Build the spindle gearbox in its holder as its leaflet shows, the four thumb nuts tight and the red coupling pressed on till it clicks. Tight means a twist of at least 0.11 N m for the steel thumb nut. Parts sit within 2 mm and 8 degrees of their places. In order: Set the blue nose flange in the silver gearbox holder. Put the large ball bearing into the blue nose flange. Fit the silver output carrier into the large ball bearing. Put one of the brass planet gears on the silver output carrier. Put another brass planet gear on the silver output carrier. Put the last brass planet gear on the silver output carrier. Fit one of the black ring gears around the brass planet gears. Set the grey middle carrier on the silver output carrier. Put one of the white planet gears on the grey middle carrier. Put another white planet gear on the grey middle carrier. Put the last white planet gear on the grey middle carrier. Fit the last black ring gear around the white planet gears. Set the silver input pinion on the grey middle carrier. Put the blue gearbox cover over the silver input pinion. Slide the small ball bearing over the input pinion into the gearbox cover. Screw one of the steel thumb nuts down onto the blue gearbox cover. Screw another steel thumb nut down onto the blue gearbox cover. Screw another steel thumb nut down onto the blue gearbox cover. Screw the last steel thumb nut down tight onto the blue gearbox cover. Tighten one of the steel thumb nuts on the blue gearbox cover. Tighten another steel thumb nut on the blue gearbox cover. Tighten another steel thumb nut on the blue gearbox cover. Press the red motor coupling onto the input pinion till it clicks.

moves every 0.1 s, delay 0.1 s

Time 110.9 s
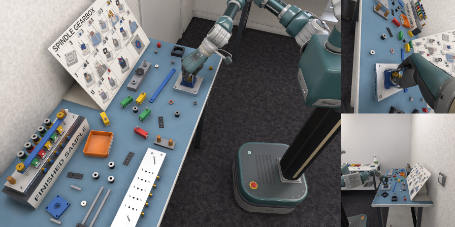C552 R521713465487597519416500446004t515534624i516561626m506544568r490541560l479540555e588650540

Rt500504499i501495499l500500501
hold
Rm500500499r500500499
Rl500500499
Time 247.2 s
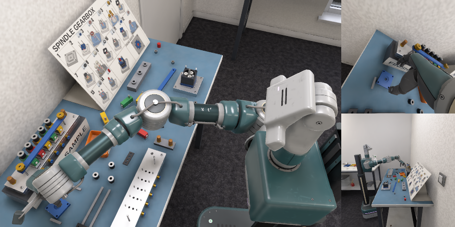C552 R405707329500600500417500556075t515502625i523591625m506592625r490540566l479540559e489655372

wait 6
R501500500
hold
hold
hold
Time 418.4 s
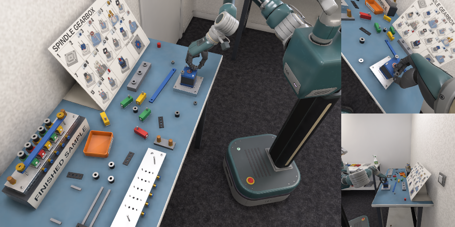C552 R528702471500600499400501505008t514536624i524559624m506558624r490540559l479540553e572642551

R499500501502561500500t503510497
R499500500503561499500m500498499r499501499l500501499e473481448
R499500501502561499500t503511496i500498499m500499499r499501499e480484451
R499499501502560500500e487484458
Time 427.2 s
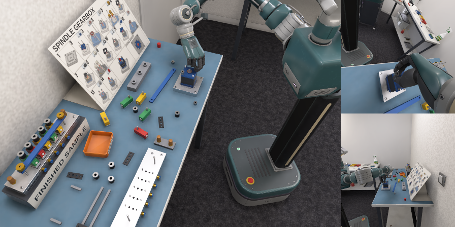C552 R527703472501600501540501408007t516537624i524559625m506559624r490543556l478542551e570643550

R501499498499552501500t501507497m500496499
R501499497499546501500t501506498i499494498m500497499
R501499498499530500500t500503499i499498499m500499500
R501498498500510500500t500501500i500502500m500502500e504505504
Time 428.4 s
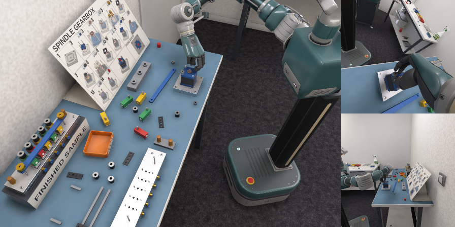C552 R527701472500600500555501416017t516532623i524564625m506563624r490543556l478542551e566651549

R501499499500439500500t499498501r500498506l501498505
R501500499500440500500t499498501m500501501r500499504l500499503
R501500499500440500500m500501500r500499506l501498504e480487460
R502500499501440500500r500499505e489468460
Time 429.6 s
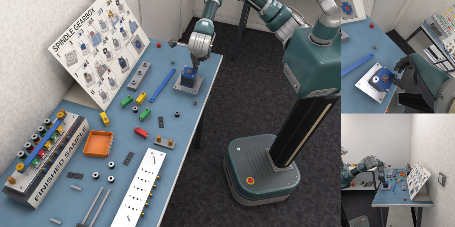C552 R527701471500600500509500600021t515529625i524565625m506565625r490540566l479539559e556627517

R502500499499440501500
R502500499499441500500
R502500499500441500500
R502500499499441501500t500501500
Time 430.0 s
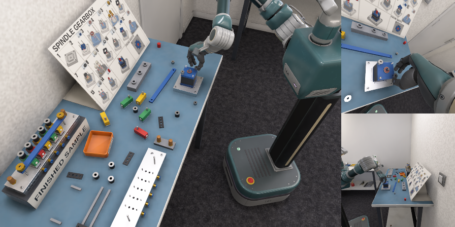C552 R527701471500600499433501574021t515529625i524565625m506565625r490540566l479539559e562628530

R502500498498440501500t500503499m500499500
R502502498498440500500t500507498i499497499m500497499r500500499l500500499e537534554
R502503499499443501500t500505500i500495500m500495500r499500500l500500501
R501503499498448501500l500500501
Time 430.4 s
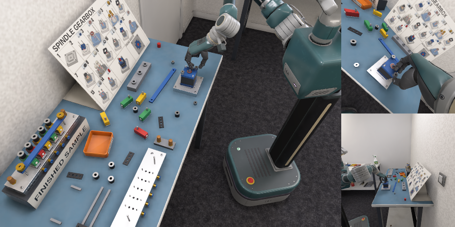C552 R528701471501600500400501501017t515532624i524564625m506563625r490540566l479539559e574639551

R500503499498456501500t500496501i500497501m500496501r500500501
R499501499498473500500t500498500i500497500m500499500
R500500499t500505499i499498499m500498499r500500499l500500499
R501499499499498500500t500510497i499497498m500497498r500500497l501500497
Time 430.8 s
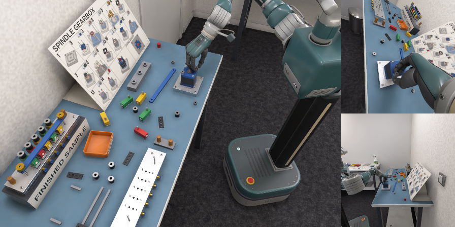C552 R528703472500600500417500445012t515532624i524559626m506559626r490540566l478539560e582649561

Rt501512496i499496498m500496498
Rt501511497r500500497l501501497
Rr500500497
R500499499500501500500r500500497l500500498
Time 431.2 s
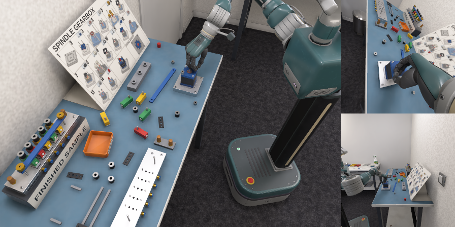C552 R528703472500600500418500443008t516535624i524559625m506558625r490540563l479539557e583649561

R501500499501512499500r500500497l500500498
R501501499501530499500l500500498e486497490
R501501499501545500500t500509497i499495499r500501497l500501498
R501501499501554500500
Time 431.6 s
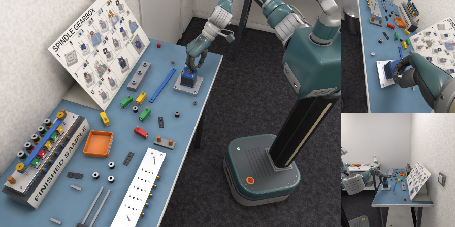C552 R528703471501600500409501459007t515536624i524559625m506557624r490540560l479540554e581648559

R500500500502559500500r500501498l500501498
R499501500502560499500e461471449
R499500501502561500500
R500500501502561500500t503510497i499497499r500501499l500501499e469481448
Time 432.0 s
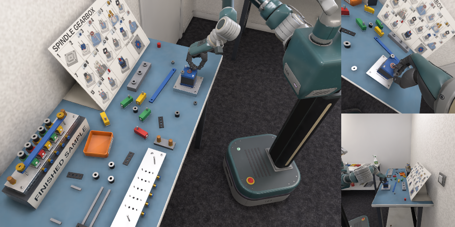C552 R528703471500600499406501533007t514535624i524557625m506557624r490541557l478541552e567639544

R500500501503561499500e477480449
R499500501502560499500e485479453
R499499501502561499500i500498499r499501499
R499499501501561500500e488499472
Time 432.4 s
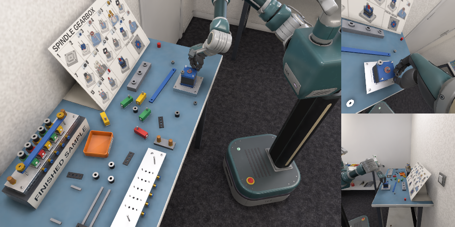C552 R528703470500600499460501592007t514534624i523557625m506557624r490542556l478542551e557631524

R499500500501561499500
R500499500501560500500t505511496r500501500
R500500500501560499500e494508496
R500500501501560499500
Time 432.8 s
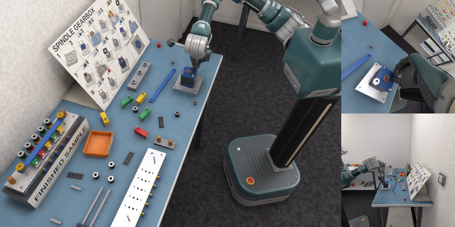C552 R527703471499600500540501592007t513535624i524557624m506558624r490543556l478542551e553632516

R500499501501560499500
R500499501500561500500
R500499501500561500500e509504525
R501499501500561500500t503508498i499496499m500495498e513506533
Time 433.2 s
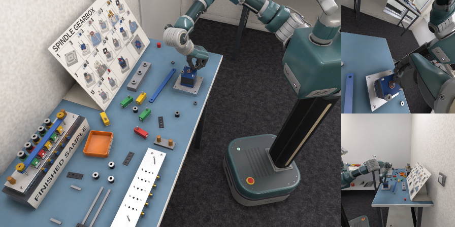C552 R527703471500600501594500534007t515536623i524558625m506559625r490543556l478542551e553635520

R501499500500560500500e517513541
R501499500500560500500e521520548
R501499500499560499500
R501499499499561500500e533517549
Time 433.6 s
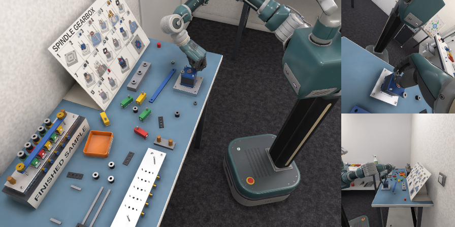C552 R527703471500600501589501454007t516537623i524559625m506559625r490543556l478542551e560639535

R501499499500561500500e536517546
R501498499500560500500
R501499498500558500500e537507533
R501499498499554500500
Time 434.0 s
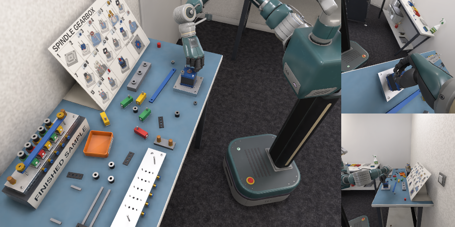C552 R527703472501600501527501404007t515537623i524559625m506559625r490543556l478542551e573644552

R501499498499549500500
R501499498499536500500
R502499498500518500500t504509497i498493497m500498499
R502499498t505507498i498494498m499500500
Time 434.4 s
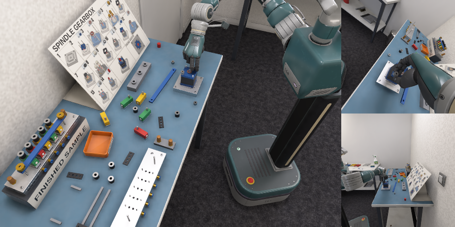C552 R527703472500600500462500407007t514536624i524559625m506556624r490543556l478542551e583643559

Rt505509498m500499500
Rt504510497
Rt502507498i499496499
Rt500502499i500499499m500500499
Rt500499500i500501500m500501500
Rt500499500
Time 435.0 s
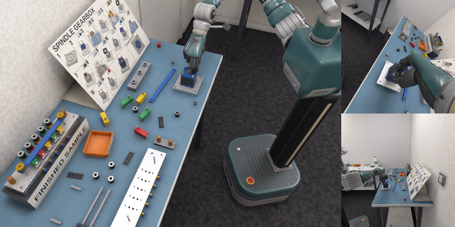C552 R527703472500600500458500409008t516535624i524559625m506556624r490543556l478542551e584642559

Rt500499500i500502500m500502500
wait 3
Rt500498500i500502500m499502500
R501496499
R501494499m500503500r500499501l500499501
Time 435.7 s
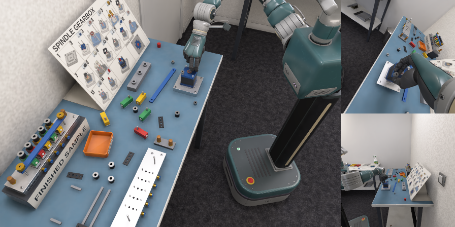C552 R527703471500600500458500409013t515532624i524562625m506559624r490543556l478542551e584642559

R501494499t500499500i500501500m501503501r500500503l500500503
Rt500499500m501503501r500499504l500499504
Rr500497505l501498506
Rr500498505l501498504
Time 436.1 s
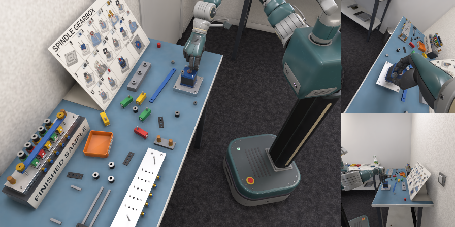C552 R527701471500600500458500409018t515531624i524563625m506563625r490543559l478542554e584642559

Rt500499500r500499505
Rl500500502
R501498500t500497500i500503500m500503500r500500502
R501490500500497500500e500508503
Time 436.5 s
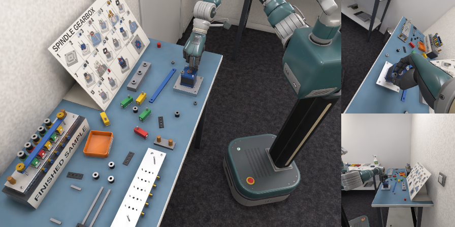C552 R527701471500600500458500409019t515530624i524564625m506564625r490540565l478540558e584642559

R499483502500493501500l501499501e499512504
R495485507500482501500e495511501
R492491512500472500500
R489498515500462500500
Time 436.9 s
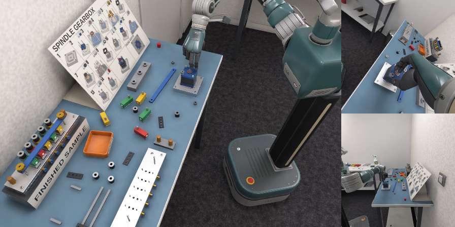C552 R527696473500600500468500405024t515527624i524566625m506566625r490540566l479539560e583645560

R487502517500456500500
R486505518499452501500
R486506518499450501500
R487507519500450501500e466501470
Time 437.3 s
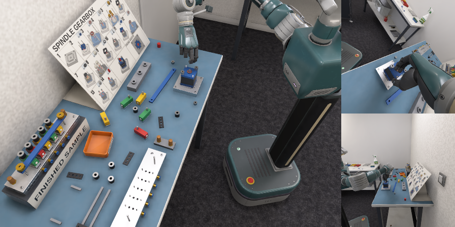C552 R521697480500600500525500403024t515527624i524567625m506567625r490540566l479539560e574647554

R487508519500450501500e466499466
R487508519500450501500e469496464
R486508519501450501500e472498464
R486508519501450501500e476500467
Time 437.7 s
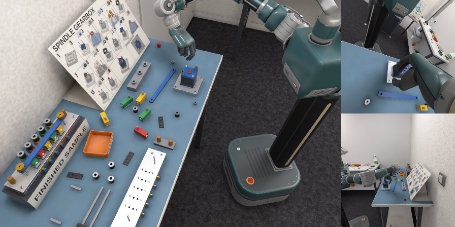C552 R516700487500600499581499441024t515527624i524567625m506567625r490540566l479539560e562647542

R486508520501450501500e480502471
R487508520501450501500e487491473
R487508520502451502500e491484475
R488509518502453502500e495486482
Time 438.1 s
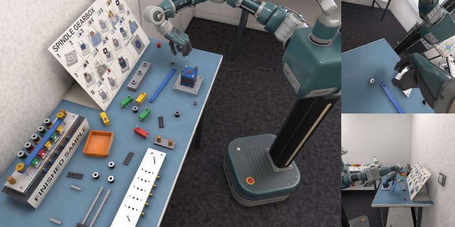C552 R510703495501600498600499505024t515527624i524567625m506567625r490540566l479539560e554646531

R488511518501456501500e498494492
R489513516501460501500
R491515514501466501500
R494518510501473502500
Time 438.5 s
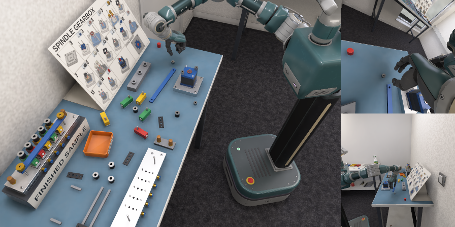C552 R505707502501600499579500561024t515527624i524567625m506567625r490540566l479539560e553643527

R496519508501480501500
R498516504501488501500
R499512501
R500506500500499501500
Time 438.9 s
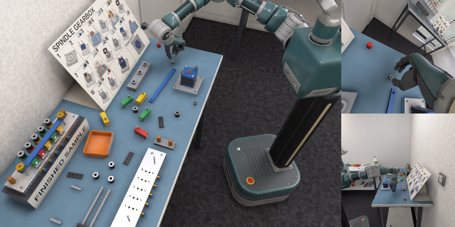C552 R503715506501600500558500582024t515527624i524567625m506567625r490540566l479539560e553645528

hold
hold
R502499499
hold
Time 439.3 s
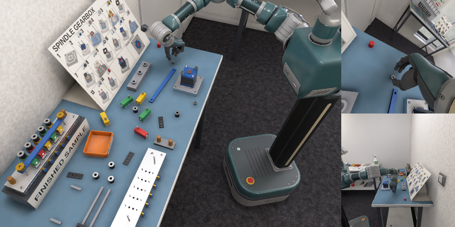C552 R502717506500600500557500582024t515527624i524567625m506567625r490540566l479539560e553645529

hold
hold
R502500498500502500500
R502502497500505500500
R503507496500506500500
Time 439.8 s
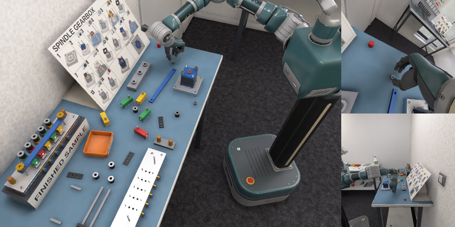C552 R502717506500600500558500582024t515527624i524567625m506567625r490540566l479539560e553645529

R503512496500506500500
R503515497500504500500
R502514499
R501511499
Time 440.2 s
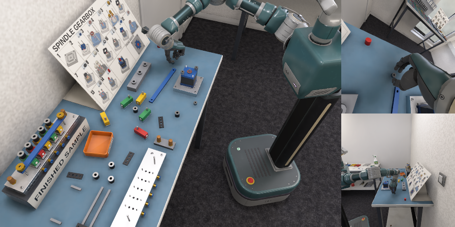C552 R503721504500600500564500577024t515527624i524567625m506567625r490540566l479539560e552648528

R501508499
hold
hold
hold
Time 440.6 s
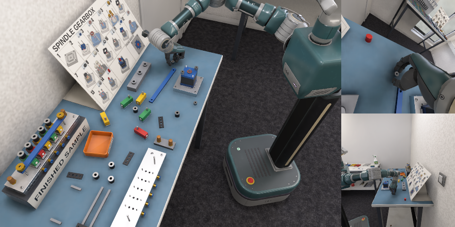C552 R503725504500600500564500577024t515527624i524567625m506567625r490540566l479539560e551650527

Rt500505500i500496500m500495500
Rt500510500i500490500m500490500
Rt500503500i500499500m500499500l500500499
Rt501507498i499498499m500498499r500500497l500500498
Rt500499500i499500500m500496500r500500501l500501500
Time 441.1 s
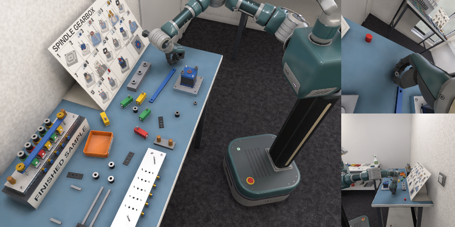C552 R503725504500600500564500577012t515534624i524561625m506560625r490540566l479539560e551650527

Rt500502500i500498500m500498500r500500501
Rt500505499i500496499m500498499r500501498l500501498
Rt500505499i500498500m500501500r500500497
Rt500503499r500500497
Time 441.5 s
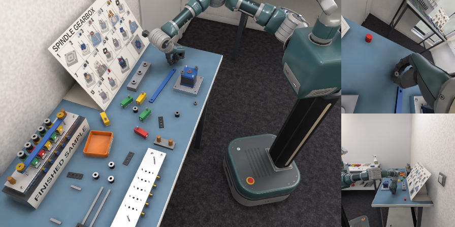C552 R503725504500600500564500577010t515535624i524561625m506559625r490540565l478540559e551650527

Ri499498500m500499500r500500497l501500498
Rt501503499i499497499m500498499l501500498
Rr500501498
Ri500497499
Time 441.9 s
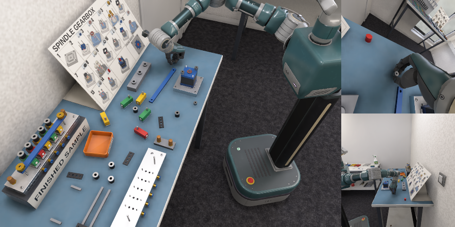C552 R503725504500600500564500577010t515535624i523561626m506559625r490540561l479540555e551650527

R501498499m500499500l500500499
R501490499
R502480498500497500500
R504468494500489500500e506481500
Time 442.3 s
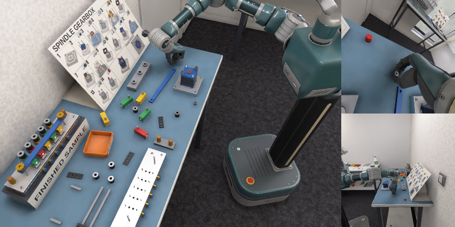C552 R503724504500600500564500577010t515535624i524560625m506559625r490541560l479540554e551649528

R507462489500479500500
R509462482500467500500
R512468477500457500500t501505499i499497499r500501499
R513475475500452500500i499496499m500498499l500501499
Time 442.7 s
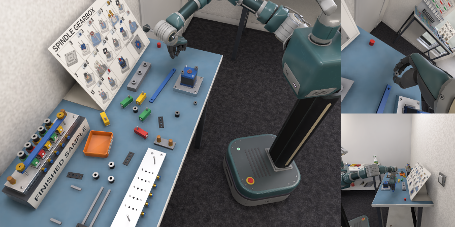C552 R505710501500600500541500591010t515535624i524560625m506559625r490541560l479540554e555641529

R513480474500451500500t501506499r500501498e515483512
R513485474499450500500l500501499e516486514
R513488474499450500500e517491517
R514491474499450500500e517497520
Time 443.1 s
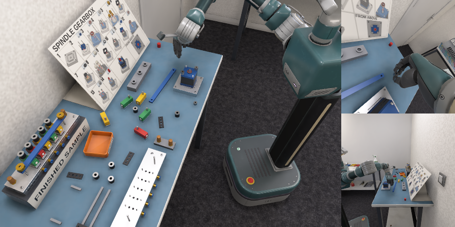C552 R509701491500600500475500597009t515536624i524560625m506559625r490542558l478541553e561633533

R513492474499450500500e517501522
R513492473499450501500e518505525
R513492473499450501500e518509526
R514492473499450500500e518511526
